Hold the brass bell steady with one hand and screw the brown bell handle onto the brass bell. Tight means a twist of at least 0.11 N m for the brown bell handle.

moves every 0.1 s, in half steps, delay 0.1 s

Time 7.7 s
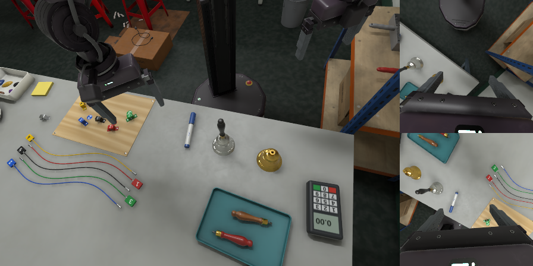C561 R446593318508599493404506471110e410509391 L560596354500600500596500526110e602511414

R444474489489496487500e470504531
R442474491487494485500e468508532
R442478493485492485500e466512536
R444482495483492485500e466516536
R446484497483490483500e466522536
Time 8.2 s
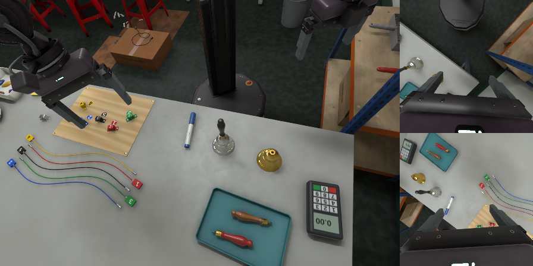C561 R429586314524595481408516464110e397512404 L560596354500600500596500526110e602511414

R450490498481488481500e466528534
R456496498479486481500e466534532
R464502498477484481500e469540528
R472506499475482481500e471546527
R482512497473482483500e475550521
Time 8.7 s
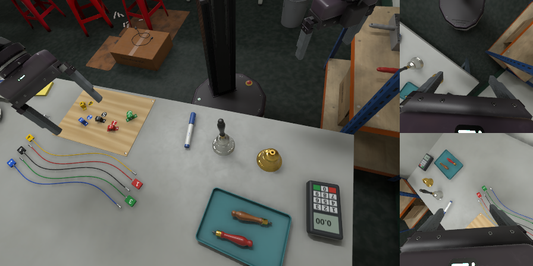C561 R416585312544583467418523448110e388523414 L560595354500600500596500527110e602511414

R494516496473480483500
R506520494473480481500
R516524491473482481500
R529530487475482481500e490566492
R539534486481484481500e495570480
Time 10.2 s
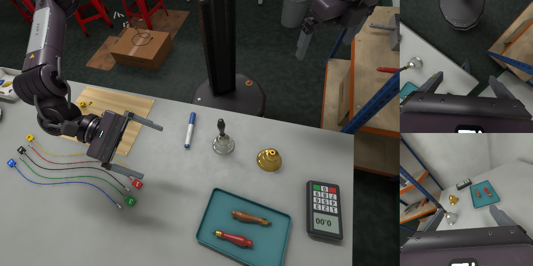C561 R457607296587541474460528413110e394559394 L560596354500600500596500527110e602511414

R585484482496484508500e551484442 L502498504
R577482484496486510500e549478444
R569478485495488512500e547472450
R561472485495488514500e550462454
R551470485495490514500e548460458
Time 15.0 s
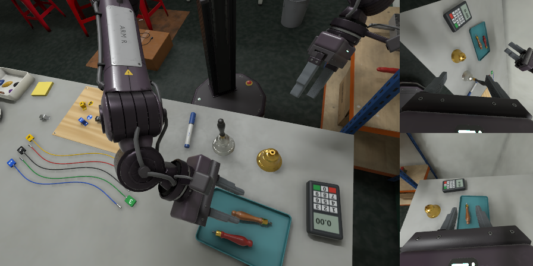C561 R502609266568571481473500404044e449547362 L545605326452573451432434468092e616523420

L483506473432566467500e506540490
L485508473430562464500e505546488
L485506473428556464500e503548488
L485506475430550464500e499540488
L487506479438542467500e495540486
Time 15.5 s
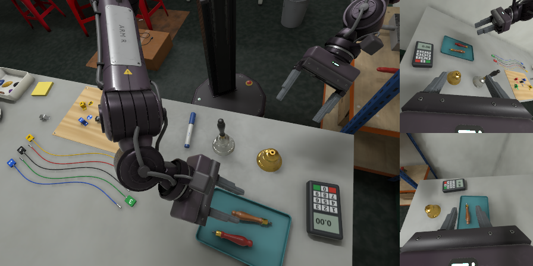C561 R502608266568571481473500404044e449547362 L540608317441553439421474555092e618536417

L491502486455530476500
L494500492471516485500
L496500500484508493500
R500498508
L502498502
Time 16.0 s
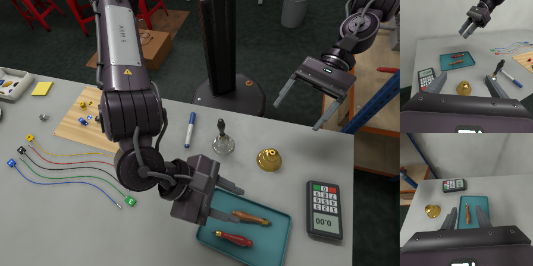C561 R502608266568571481473500404044e449547362 L538609315437545437429500570092e618540416

hold
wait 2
R500498508 L500496504
R500498510 L500496506
hold
hold
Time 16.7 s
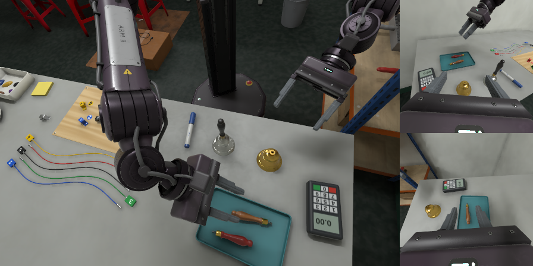C561 R502608266568571481473500404044e448547362 L538608315437545437429500570092e618539416

hold
R498502506 L500502502
R500512508e512520499 L500512502e496518494
R500528508e512536499 L500528502e496532496
R500542506e514548499 L502542502e496544494
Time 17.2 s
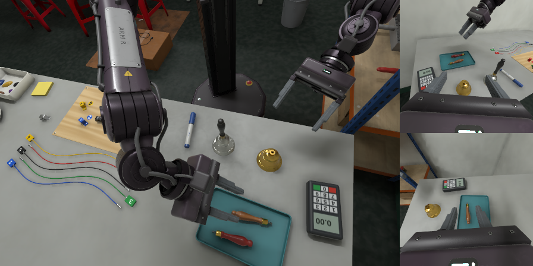C561 R501612267568571481473500404044e448550362 L538612315437545436429500570092e618543416

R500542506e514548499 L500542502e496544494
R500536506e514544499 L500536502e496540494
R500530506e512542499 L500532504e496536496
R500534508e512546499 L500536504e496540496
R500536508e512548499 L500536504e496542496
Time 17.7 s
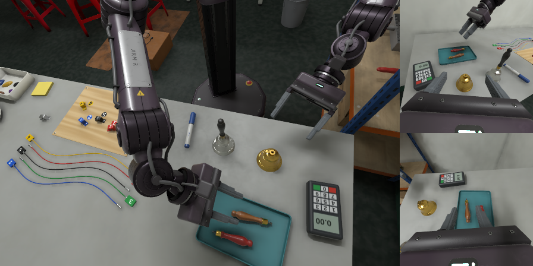C561 R501623267568571481473500404044e448561362 L538623315437545436429500570092e618553416

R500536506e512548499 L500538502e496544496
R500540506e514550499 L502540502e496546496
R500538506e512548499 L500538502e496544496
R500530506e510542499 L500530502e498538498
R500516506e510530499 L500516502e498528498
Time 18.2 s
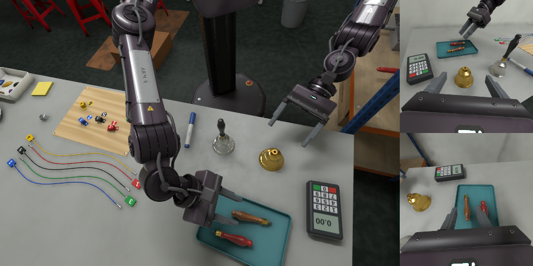C561 R501634266568571481473500404044e448572362 L538634315437545437429500570092e618564416

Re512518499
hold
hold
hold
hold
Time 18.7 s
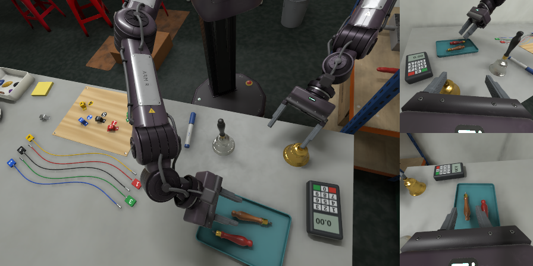C561 R501635266568571481473500404044e448573362 L538634315437545436429500570092e618566416

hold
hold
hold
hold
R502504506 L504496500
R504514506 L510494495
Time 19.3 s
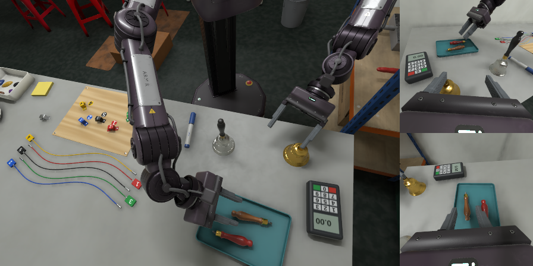C561 R501635266568571481473500404044e448573362 L538634315437545437429500570092e618566416

R510526504500498500500 L521494485
R512536505 L527498479500500500492
R512540507 L531506476
R508538506 L531514476
R504532506 L523524483
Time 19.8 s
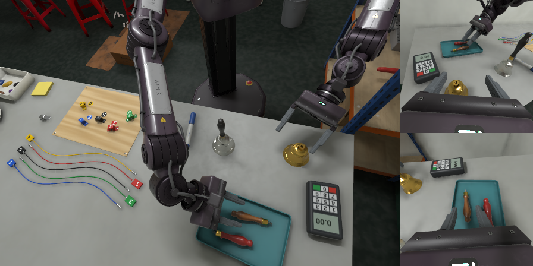C561 R504643266568571482474500404044e454579362 L544634310437545437429500570092e618567416

R500524506e520534505 L513530489
R500514508e508520502 L504532494
R498508510 L500528498
L498520502
L500512502
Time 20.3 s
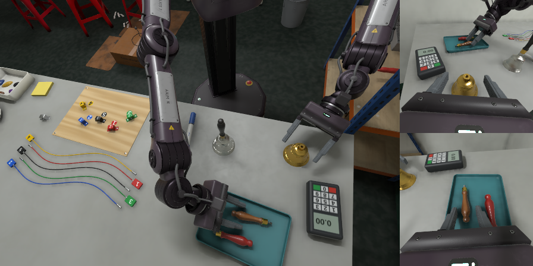C561 R504650265568571482474500403044e458586363 L547643306437545437429500570084e615573413

R501496510
L500500502
R500496510500500500472 L500498502500500500461
hold
hold
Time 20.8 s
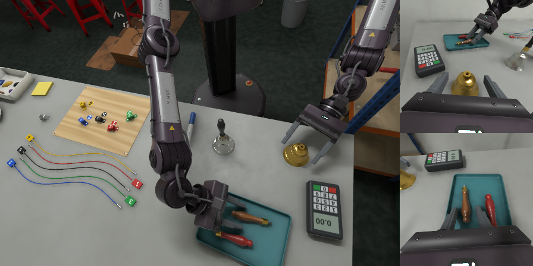C561 R504650265568571482474500404044e458586363 L547644306437545437429500570084e615573413

hold
hold
hold
hold
R500496510500500500493 L500498502500500500495
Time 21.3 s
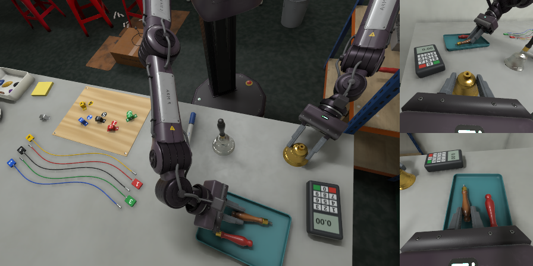C561 R504650265568571482474500403021e458586363 L547644306437545437429500570048e615573413

R500496510500500500504
hold
hold
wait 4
R498488510e496494498 L498498504
R498476510498500500500e498486498 L496498504
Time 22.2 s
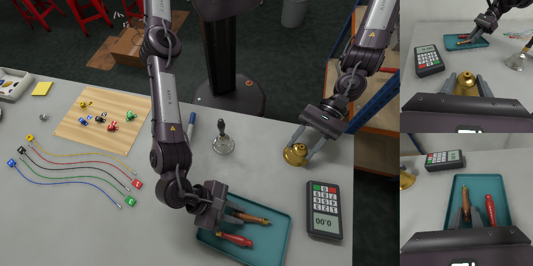C561 R504650265568571482474501403020e459587363 L547644306437546437429500570047e615573413

R501460514494496502500e492470498 L494498506
R507450518490488503500e476458495 L492500506
R511448529478470507500 L488500507
R516454539461452512500 L484500507
R524460545449438513500 L482500509
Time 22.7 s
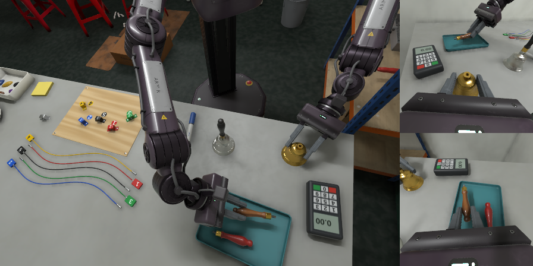C561 R506638269568571483490486402021e447572362 L545644307437545436429500570047e615573412

R529468552441428515500 L482502509
R533472554437424515500 L484502507
R533470554437422513500 L484502509
R531470552437422511500e496472506 L484502509
R529470552437422511500e494480506 L482502509
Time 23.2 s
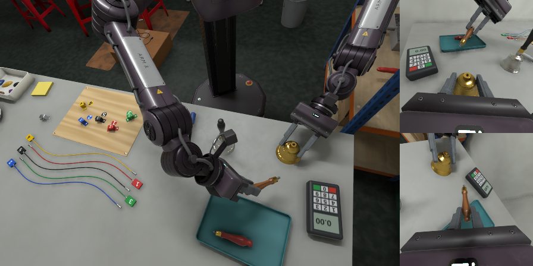C561 R514631281568572489550443435021e440561365 L541644308438545436429500570047e614573412

R531472552437422509500e496480506 L482502509
R532470550438422507500e500476506 L482502509
R530470550436422505500e502480504 L482502507
R531470552436420505500e502482504 L482502507
R531470552438420503500e506482504 L484502509500500500507
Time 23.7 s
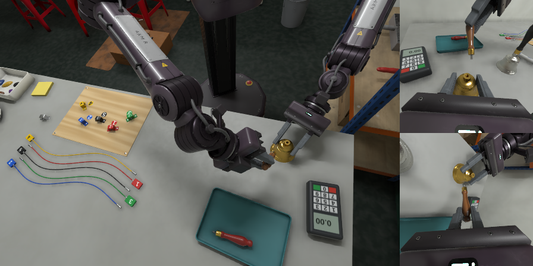C561 R523623294568573496571434525021e436554367 L537644310437545436429500570046e613573411

R532470550438420501500e508482504 L486502509
R532470550436420501500e508482504 L486502507
R532472550438422499500e510480504 L490502505
R528478545446432497500e510486502 L492502504
R522486537454442498500e510490502
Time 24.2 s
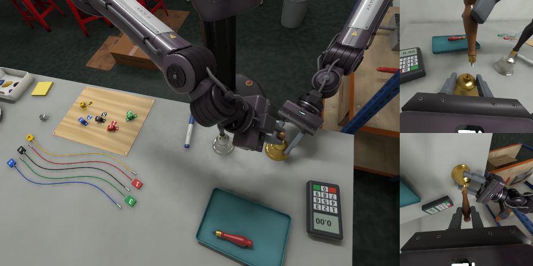C561 R531615308568574503523475594021e436547369 L533644311437545436429500570046e613573410

R513496525470460499500e510498499
R507504514484478499500e508506494
R504508506e504512494
R500506502498498498500e504512494
R498504502e502508496
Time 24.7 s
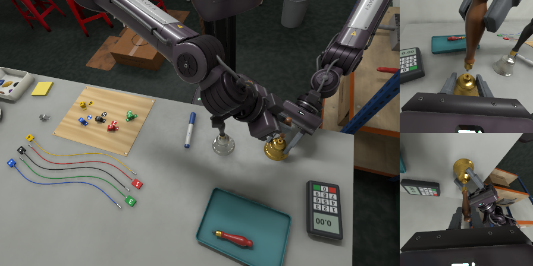C561 R535615314567574507491500600021e437547370 L533644311437545436429500570046e612573410

R498500502500500500500e504506496
hold
hold
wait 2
R500500500
R498500498
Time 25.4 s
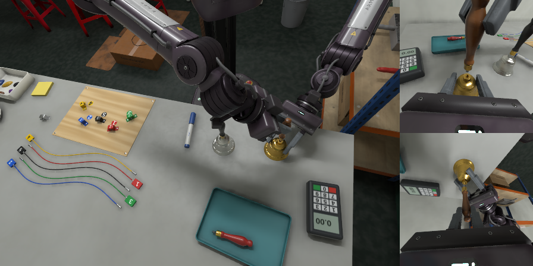C561 R535615313567574507491500600021e437547369 L533644311437545436429500570046e612573410

hold
hold
R500500502
R502502504
R504504506502500500500
R504504506504500500500
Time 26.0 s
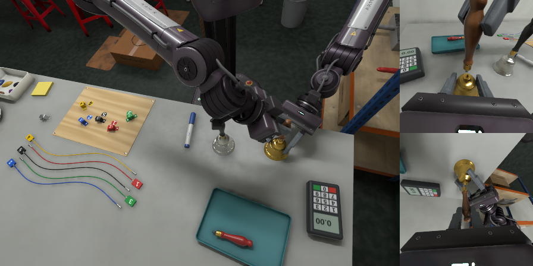C561 R535616313567574507491499600021e437547369 L533644311437545436429500570046e612573410

R502504504
R500506504
R500506502
R498506502
R498504502
